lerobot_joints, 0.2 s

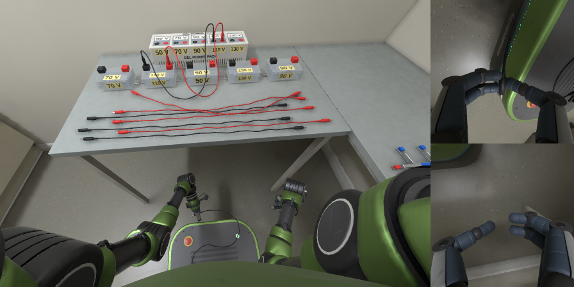R joints 35 -18 103 -19 -111 -38, 250 -369 351, 14 0 -99, 99 0 14, 21, tips 0 -19 130, 12 18 131, -12 18 131. L joints -17 5 57 31 -113 32, 280 77 265, -32 -9 -94, -90 -27 33, 6, tips 0 13 129, 12 -9 130, -12 -11 130. Torso joints 277. Base. Camera 102 -7 1270, 55 -5 -84, -9 -100 0
{"right_j1.pos": 35.0, "right_j2.pos": -18.2, "right_j3.pos": 102.9, "right_j4.pos": -19.2, "right_j5.pos": -110.7, "right_j6.pos": -37.7, "right_grip.pos": 16, "right_thumb_x.pos": 0.0, "right_thumb_y.pos": -19.4, "right_thumb_z.pos": 129.8, "right_index_x.pos": 11.5, "right_index_y.pos": 18.3, "right_index_z.pos": 130.5, "right_middle_x.pos": -11.5, "right_middle_y.pos": 18.2, "right_middle_z.pos": 131.1, "left_j1.pos": -17.2, "left_j2.pos": 4.7, "left_j3.pos": 56.8, "left_j4.pos": 31.4, "left_j5.pos": -112.6, "left_j6.pos": 32.3, "left_grip.pos": 5, "left_thumb_x.pos": 0.0, "left_thumb_y.pos": 13.3, "left_thumb_z.pos": 129.5, "left_index_x.pos": 11.5, "left_index_y.pos": -8.9, "left_index_z.pos": 129.8, "left_middle_x.pos": -11.5, "left_middle_y.pos": -11.2, "left_middle_z.pos": 130.2, "t1.pos": 277.4, "forward.pos": 0.0, "left.pos": 0.0, "turn_left.pos": 0.0}

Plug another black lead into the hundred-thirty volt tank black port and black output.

{"right_j1.pos": 35.0, "right_j2.pos": -18.2, "right_j3.pos": 102.9, "right_j4.pos": -19.2, "right_j5.pos": -110.7, "right_j6.pos": -37.6, "right_grip.pos": 16, "right_thumb_x.pos": 0.0, "right_thumb_y.pos": -19.4, "right_thumb_z.pos": 129.8, "right_index_x.pos": 11.5, "right_index_y.pos": 18.5, "right_index_z.pos": 130.9, "right_middle_x.pos": -11.5, "right_middle_y.pos": 18.3, "right_middle_z.pos": 131.0, "left_j1.pos": -18.2, "left_j2.pos": 1.9, "left_j3.pos": 62.9, "left_j4.pos": 30.7, "left_j5.pos": -112.6, "left_j6.pos": 33.7, "left_grip.pos": 0, "left_thumb_x.pos": 0.0, "left_thumb_y.pos": 10.6, "left_thumb_z.pos": 128.3, "left_index_x.pos": 11.5, "left_index_y.pos": -7.1, "left_index_z.pos": 128.9, "left_middle_x.pos": -11.5, "left_middle_y.pos": -8.5, "left_middle_z.pos": 128.7, "t1.pos": 277.4, "forward.pos": -0.2, "left.pos": 0.0, "turn_left.pos": 0.0}
